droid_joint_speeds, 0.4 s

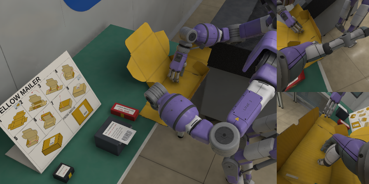R joints 72 21 -53 96 61 -81 -28, 467 7 821, -2 -15 -99, 12 98 -15, 32, tips 15 24 124, 21 70 126, 4 71 126, -12 70 121. L joints 44 65 -18 104 87 -87 -69, 400 350 841, 0 27 -96, -2 96 27, 96, tips 122 -1 31, 26 -143 97, 4 -154 102, -17 -145 98. Torso joints 407. Base. Camera 89 1122 1821, 35 -63 -69, -88 -48 -1

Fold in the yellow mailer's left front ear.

[0.01, 0.00, 0.00, 0.00, 0.00, -0.01, 0.00, 0.55, 0.000, 0.000, 0.000, 0.000, 0.000, 0.000, 0.000, 0.000, 0.000, 0.000, 0.000, 0.000, -0.66, 0.97, -0.14, 0.39, 0.62, 1.04, 0.00, 0.00, 0.000, 0.000, 0.000, 0.000, 0.000, 0.000, 0.000, 0.000, 0.000, 0.000, 0.000, 0.000, -0.003, 0.000, 0.000, 0.000]
